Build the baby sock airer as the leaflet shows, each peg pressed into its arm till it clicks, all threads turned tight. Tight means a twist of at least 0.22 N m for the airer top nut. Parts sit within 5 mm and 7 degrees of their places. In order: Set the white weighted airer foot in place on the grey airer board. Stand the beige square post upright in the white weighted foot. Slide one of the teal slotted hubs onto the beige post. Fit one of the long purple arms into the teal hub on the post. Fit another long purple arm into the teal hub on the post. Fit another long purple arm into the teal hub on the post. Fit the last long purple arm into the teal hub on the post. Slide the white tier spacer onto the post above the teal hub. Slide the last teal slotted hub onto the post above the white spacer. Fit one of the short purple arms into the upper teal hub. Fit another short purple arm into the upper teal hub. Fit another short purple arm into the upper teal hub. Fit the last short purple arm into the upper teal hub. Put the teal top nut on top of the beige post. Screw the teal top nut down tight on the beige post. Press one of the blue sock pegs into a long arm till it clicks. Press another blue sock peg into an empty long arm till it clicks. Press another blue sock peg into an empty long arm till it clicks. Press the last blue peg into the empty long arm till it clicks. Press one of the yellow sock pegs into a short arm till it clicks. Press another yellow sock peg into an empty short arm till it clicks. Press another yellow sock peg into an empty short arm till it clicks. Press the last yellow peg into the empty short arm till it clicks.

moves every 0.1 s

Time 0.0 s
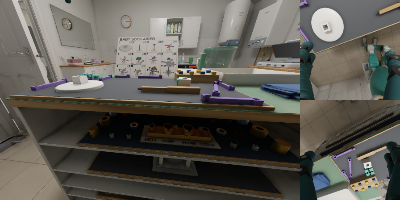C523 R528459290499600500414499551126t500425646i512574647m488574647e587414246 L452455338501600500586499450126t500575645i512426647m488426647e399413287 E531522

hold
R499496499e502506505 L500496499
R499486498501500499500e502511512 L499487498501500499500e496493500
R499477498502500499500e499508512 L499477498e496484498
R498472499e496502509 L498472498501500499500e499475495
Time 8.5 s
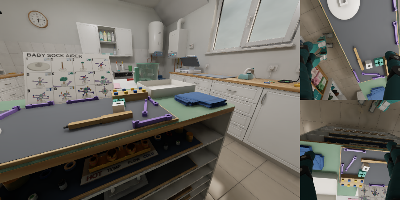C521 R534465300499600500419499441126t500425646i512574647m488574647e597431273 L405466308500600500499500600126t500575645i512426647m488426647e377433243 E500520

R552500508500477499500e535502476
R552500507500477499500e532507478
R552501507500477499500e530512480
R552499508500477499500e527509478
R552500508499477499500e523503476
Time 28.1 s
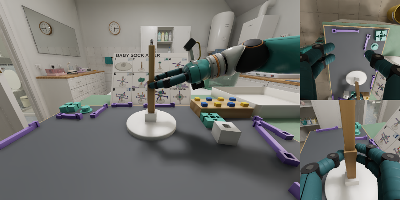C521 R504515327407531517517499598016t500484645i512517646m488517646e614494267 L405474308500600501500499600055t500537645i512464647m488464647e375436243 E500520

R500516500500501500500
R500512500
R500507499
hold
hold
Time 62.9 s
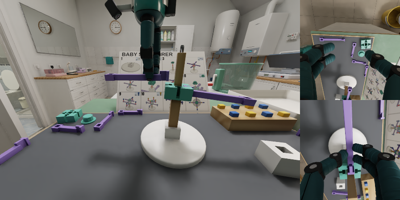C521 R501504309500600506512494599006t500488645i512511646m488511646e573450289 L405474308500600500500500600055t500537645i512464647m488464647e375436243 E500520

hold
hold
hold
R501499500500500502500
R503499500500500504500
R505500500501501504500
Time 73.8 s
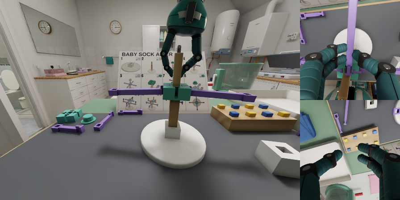C521 R596473310500600500403500523027t500477645i512522647m488522647e627445250 L519504322490599501599510486006t500511644i512488646m488488646e458448287 E500520

L497503497500499498500
L496503497500499497500
L496503497499499497500
L498504498
L499504499
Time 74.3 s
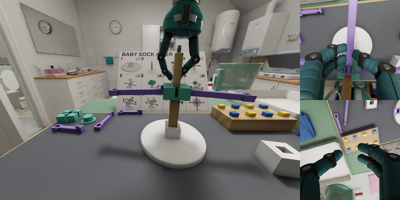C521 R596473310500600500403500523027t500477645i512522647m488522647e627445250 L517506321494600500599506487006t500511644i512488646m488488646e454449288 E500520

L500503500
L500503500
L500504500
L500504500
hold
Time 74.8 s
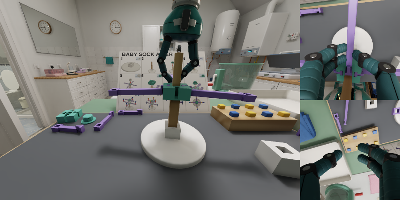C521 R596473310500600500403500523027t500477645i512522647m488522647e627445250 L517508321494600500599506488006t500511644i512488646m488488646e453450289 E500520

hold
hold
L500505500
L500510500500500499500
L500511500
L499509501e499501500
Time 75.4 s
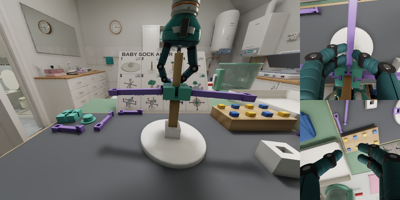C521 R596473310500600500403500523027t500477645i512522647m488522647e627445250 L517512321494600500599506488006t500511644i512488646m488488646e453452289 E500520

hold
L500501500
L500501499500499500500
L500500500
hold
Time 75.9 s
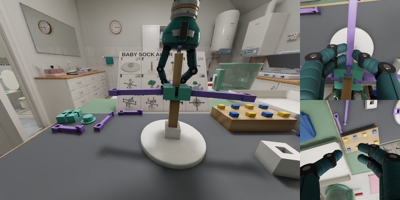C521 R596473310500600500403500523027t500477645i512522647m488522647e627446250 L517512321494600500599506488006t500511644i512488646m488488646e453452289 E500520

hold
R500514496501501500500 L500501500t500484493i500515493m500514494
R501530491501503500500 Lt500495498i500505498m500505498
R501544487500504500500 Lt500501500i500499500m500499500
R501552485500505501500e512505477 Lt500502500i500498500m500498500
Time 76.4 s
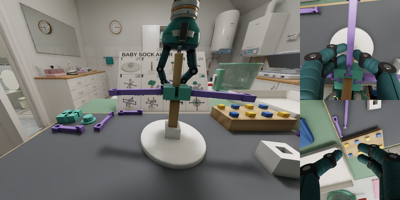C521 R596488306500600501404500527027t500477645i512522647m488522647e631448244 L517513321494600500599506488009t500513645i512487647m488487646e453452289 E500520

R501556483500505501500 L500499500t500503500i500497500m500497500
R501556483500505501500 L500496500t500503500i500496500m500496500
R501556483500505500500 L500485500t500508500i500492500m500492500
R501555484500505500500 L497475499500499500500
R501551485500505501500 L482469497501492500500
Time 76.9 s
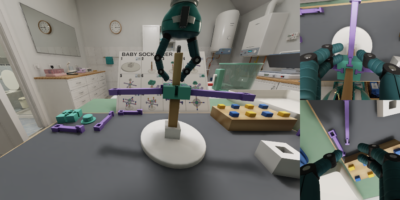C521 R597518297500600500407500537027t500477645i512522647m488522647e635452235 L516505320494600500599506490025t500521645i512479647m488479646e452449288 E500520

R500546487500504501500 L464470496501485500500
R499536491500503500500 L452476495501480499500t500501500
R499526496 L447483494501477499500
R500514499 L445487493500476499500
L445488493500476499500
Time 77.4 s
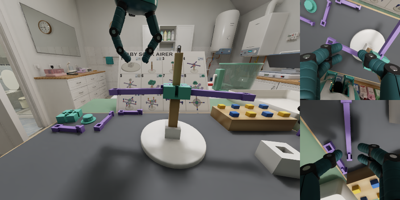C521 R597533294500600500408500540027t500477645i512522647m488522647e636455234 L489494317496600501595503530028t500523645i512478647m488478646e427441285 E500520

L445487493500476499500
L445487493500476500500e453490478
R500500500 L445487494500476500500e456490475
L445487494500476499500
L445487494500476499500
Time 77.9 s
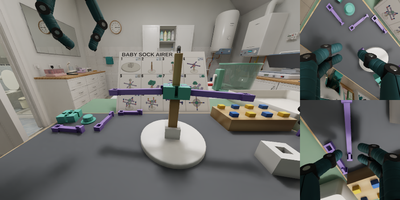C521 R597533294500600500408500540027t500477645i512522647m488522647e636455234 L459487313498600501572501569028t500523645i512478647m488478646e401437273 E500520

L445487494500476500500
L445486494500476500500
L445486494500476500500
L446486495500476500500
L446487495500476499500
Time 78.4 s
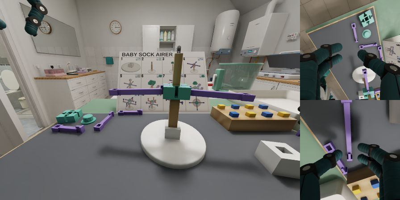C521 R597533294500600500408500540027t500477645i512522647m488522647e636455234 L429479310499600500534500594028t500523645i512478647m488478646e383436256 E500520

L447487495500477499500e479499470
L449487495500478500500e484499473
L457489495500481500500e488500479
L467492496500485500500
L481495498500492501500
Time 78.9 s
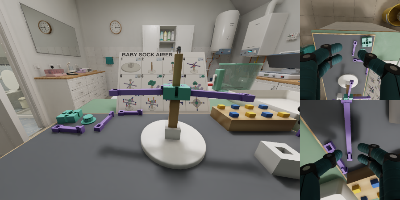C521 R597533294500600500408500540027t500477645i512522647m488522647e636456234 L407474307501600501501499600028t500523645i512478647m488478646e375437243 E500520

hold
hold
L500500501500500500500
L500500500
R500502500
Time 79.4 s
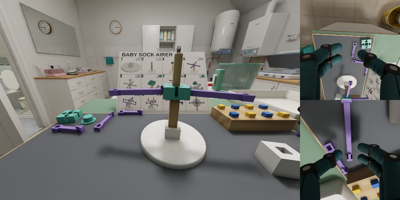C521 R597533294500600500408500540027t500477645i512522647m488522647e636456234 L405474307500600500499500600028t500523645i512478647m488478646e375437242 E500520

R501513499
R501524499500501500500
R500525499
R500520500
R500512500
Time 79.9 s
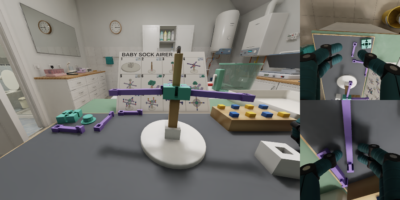C521 R597544294500600500409500541027t500477645i512522647m488522647e636459236 L406474307500600500499500600028t500523645i512478647m488478646e375437242 E500520

hold
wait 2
Rt500504500i500495500m500495500
hold
Rt500504500i500495500m500495500
Rt500504500i500495500m500495500
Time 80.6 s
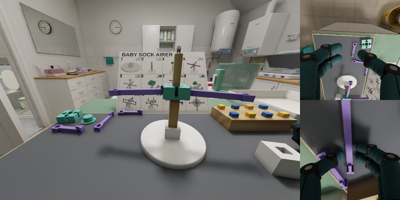C521 R597544294500600500409500541019t500481645i512517647m488517647e636460236 L406474307500600500499500600028t500523645i512478647m488478646e375437242 E500520

Rt500504500i500495500m500495500
Rt500504500i500495500m500495500
Rt500504500i500494500m500494500
Rt500504500i500494500m500494500
Rt500501499i500499499m500498499
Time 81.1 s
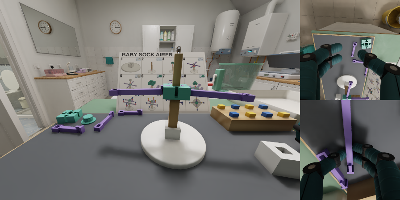C521 R597544294500600500409500541009t500485646i512511647m488511648e636460236 L406474307500600500499500600028t500523645i512478647m488478646e375437242 E500520

Rt500509495i500493496m500493496
Rt500519491i500486493m500486493
Rt500524488i500482491m500482491
R497494499t500522489
R492484497500499500500
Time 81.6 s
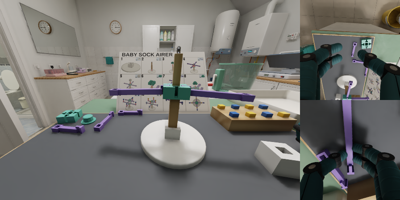C521 R597543294500600500409500541006t500487644i512511646m488510646e636460236 L406474307500600500499500600028t500523645i512478647m488478646e375437242 E500520

R481475494500498501500
R468470490500497501500
R459468487499496501500e495493511
R457468486499495501500e493493515
R456468485499495501500e492494518
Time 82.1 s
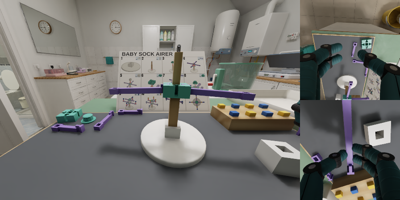C521 R580527288499600500406499535006t500487644i512511646m488510646e635455239 L406474307500600500499500600028t500523645i512478647m488478646e375437243 E500520

R456466486500496501500
R456470485499496501500
R456469486499496502500
R456468487499495502500
R455469488499495501500
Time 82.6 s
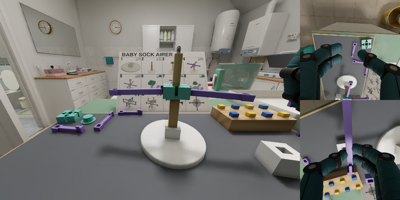C521 R555510280497600499404497527006t500487644i512511646m488510646e627453254 L406474307500600500499500600028t500523645i512478647m488478646e375437242 E500520

R453474495499496501500
R450481506499496502500
R449489516499495502500e457497542
R451496524499495501500
R454499526500495501500
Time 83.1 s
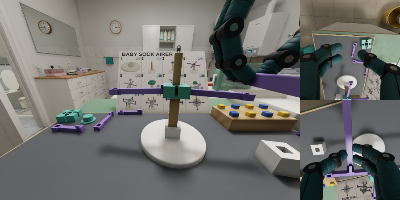C521 R529501284495600497402496518006t500487644i512511646m488510646e605451276 L406473307500600500499500600028t500523645i512478647m488478646e375437243 E500520

R459500524500496502500
R469504518500497502500
R481509512
R491509506501499501500
R497505502
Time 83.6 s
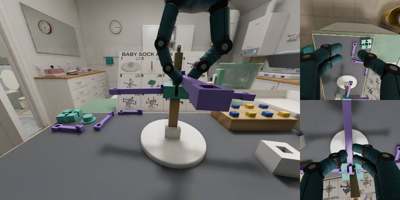C521 R514503293494600496401495514006t500487644i512511646m488510646e591454285 L406473307500600500499500600028t500523645i512478647m488478646e375437243 E500520

hold
hold
R500500502
R499501504499500500500
R498502505
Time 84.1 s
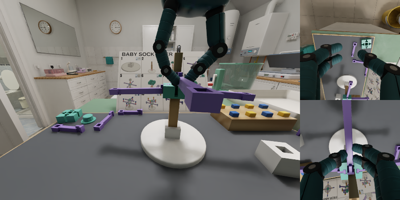C521 R514504294494600496401494513006t500487644i512511646m488510646e591454285 L406473307500600500499500600028t500523645i512478647m488478646e375437243 E500520

R498502505499500499500
R499502503
R500502501
R501503500
R500504500
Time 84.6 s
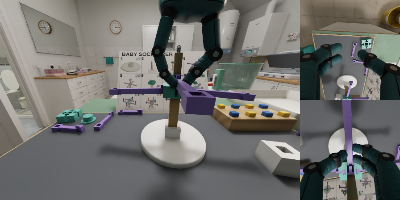C521 R514505295494600496401495513006t500487644i512511646m488510646e590455286 L406473307500600500499500600028t500523645i512478647m488478646e375437243 E500520

R500504500
R500503500
R500502500
hold
hold
hold
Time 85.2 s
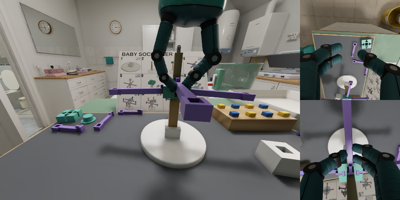C521 R513507295494600496401495513006t500487644i512511646m488510646e590456286 L406473307500600500499500600028t500523645i512478647m488478646e375437243 E500520

R500505500
R500510499
R500512499499500500500
R500509500
R500505500
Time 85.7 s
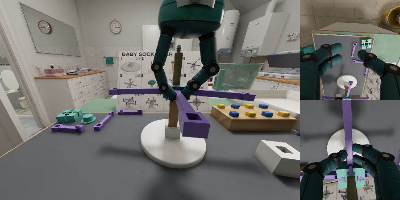C521 R513511295494600495401495513006t500487644i512511646m488510646e590458286 L406473307500600500499500600028t500523645i512478647m488478646e375437243 E500520

hold
hold
hold
Rt500511495i500491496m500491496
Rt500499500i500499500m500499500
Rt500499500i500501500m500501500
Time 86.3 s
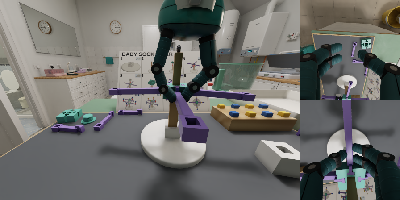C521 R513511295494600495401495513007t500486645i512511646m488511646e590459286 L406473307500600500499500600028t500523645i512478647m488478646e375437243 E500520

Rt500498500i500503500m500503500
Rt500497500i500504500m500504500
Rt500492500i500509500m500510500
Rt500484500i500517500m500517500
Rt500479500i500522500m500522500
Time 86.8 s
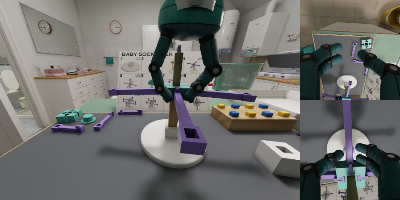C521 R513511295494600495401495513027t500477645i512521647m488521647e590459286 L406473307500600500499500600028t500523645i512478647m488478646e375437243 E500520

hold
Rt500491500
hold
hold
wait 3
R500499500
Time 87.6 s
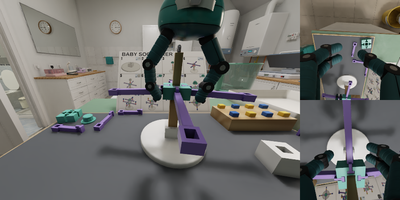C521 R513511295494600495401495513059t500461645i512537647m488537647e590459286 L406473307500600500499500600028t500523645i512478647m488478646e375437243 E500520

R500492500
R500480500e500486498
R511473499
R529474496501501499500
R544486494501502499500
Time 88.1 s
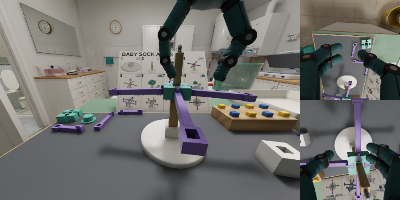C521 R522500294495600496401495514059t500461645i512538647m488537647e595453283 L406473307500600500499500600028t500523645i512478647m488478646e375437242 E500520

R551501493501502498500
R552515493501501498500
R549524494501501498500
R547530494501502498500e536507467
R546532494501502498500
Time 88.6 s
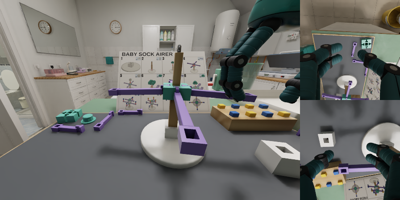C521 R549511290498600499402498517059t500461645i512538647m488537647e618456267 L406473307500600500499500600028t500523645i512478647m488478646e375437242 E500520

R544530494501501498500
R539529495501501498500
R529526496
R517523497
R508516499
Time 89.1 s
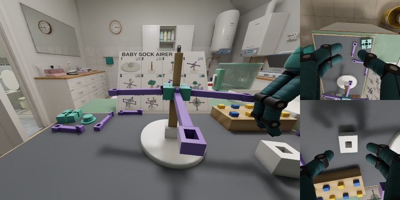C521 R565526288500600500402500519059t500461645i512538647m488537647e629459252 L406473307500600500499500600028t500523645i512478647m488478646e375437243 E500520

R503507500
hold
hold
R500513500
R500525500500501499500
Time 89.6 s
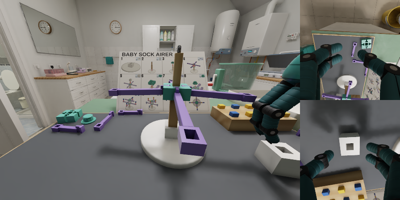C521 R565531289500600500402500519059t500461645i512538647m488537647e629461252 L406473307500600500499500600028t500523645i512478647m488478646e375437243 E500520

R500527500
R500521500
R500512500
hold
R500500500
hold
Rt500504500i500496500m500496500
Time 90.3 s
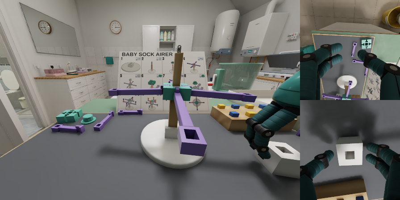C521 R565538289501600500402501519059t500461645i512538647m488537647e629465254 L406473307500600500499500600028t500523645i512478647m488478646e375437242 E500520

Rt500505500i500495500m500495500
Ri500495500m500495500
Rt500505500i500495500m500495500
Rt500505500i500495500m500495500
Ri500495500m500495500
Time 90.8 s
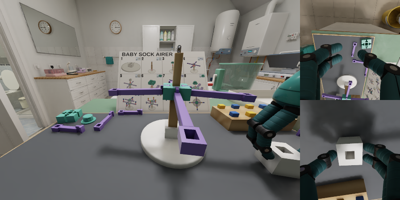C521 R565538289501600500402501519046t500468645i512531647m488531647e629465254 L406473307500600500499500600028t500523645i512478647m488478646e375437242 E500520

Rt500504500i500495500m500495500
Rt500504500i500495500m500495500
Ri500497499m500497499
Rt500513496i500490497m500490497
Rt500522493i500484495m500484495
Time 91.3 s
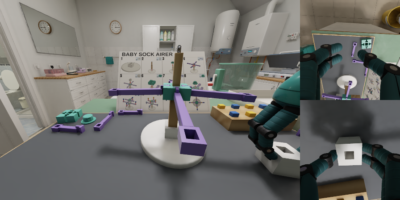C521 R565538289501600500402501519039t500471645i512527646m488527646e629465254 L406473307500600500499500600028t500523645i512478647m488478646e375437242 E500520

Rt500525491i500482495m500482495
R500498500t500525491i500481494m500481494
R500488500
R500476500m500480494
R500462500
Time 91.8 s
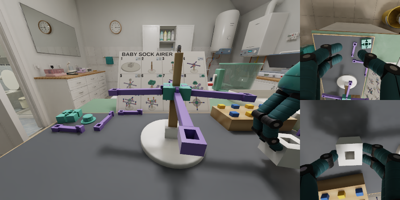C521 R565533289501600500402501520038t500472645i512527646m488527646e629463253 L406473307500600500499500600028t500523645i512478647m488478646e375437242 E500520

R499452500500499500500e501477494
R499447500e498475495
R497447501e496479499
R489450505e490484510
R478456510e483488523
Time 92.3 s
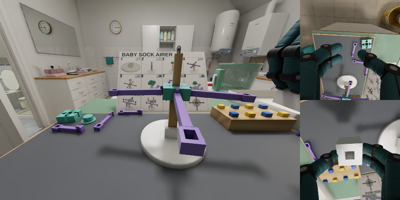C521 R562503290500600500402500519038t500472645i512527646m488527646e627452253 L406474307500600500499500600028t500523645i512478647m488478646e375437243 E500520

R468462515499499500500
R461469517
R458472518499499500500
R457473518500498500500
R457473518
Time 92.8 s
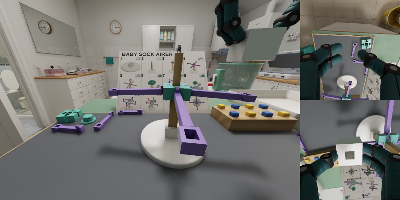C521 R540486299500600499401500516038t500472645i512527646m488527646e609446271 L406473307500600500499500600028t500523645i512478647m488478646e375437243 E500520

R457473518499499501500e458483524
R458474518499499501500e457475517
R459475518500498500500e458477513
R463483515e461487512
R469494513500499501500e469496510
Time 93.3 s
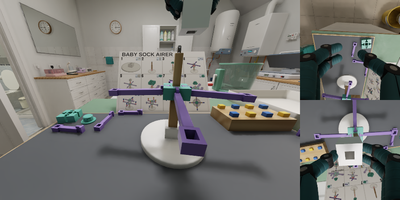C521 R518474308500600497401500513038t500472645i512527646m488527646e586437281 L406474307500600501499499600028t500523645i512478647m488478646e375437242 E500520

R483507508
R495514502
R500511499
hold
R500500500
